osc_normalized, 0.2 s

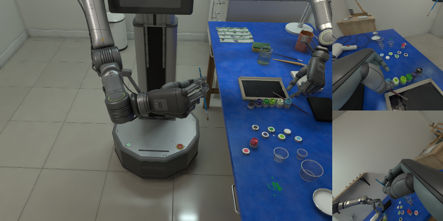R 618 192 1071, -66 75 -1, 72 63 29, 1, tips 18 45 148, 28 64 149, 7 64 149, -12 51 67, -26 49 60. L 342 613 836, 0 -50 -87, -100 0 0, 20, tips 18 -29 148, 19 -81 149, 7 -52 88, -11 -48 79, -25 -47 71. Camera 1259 119 1536, -74 -3 -67, -4 100 0

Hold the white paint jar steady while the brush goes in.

[0.000, 0.000, 0.000, 0.000, 0.000, 0.000, 1.00, 0.000, 0.000, 0.000, 0.000, 0.000, 0.000, 0.000, 0.000, 0.000, 0.000, 0.000, 0.000, 0.000, 0.000, 0.000, -0.002, -0.065, -0.088, 0.000, 0.000, 0.000, 0.65, 0.000, 0.000, 0.000, 0.000, 0.000, 0.000, 0.000, 0.000, 0.000, 0.000, 0.000, 0.000, 0.000, 0.000, 0.000]
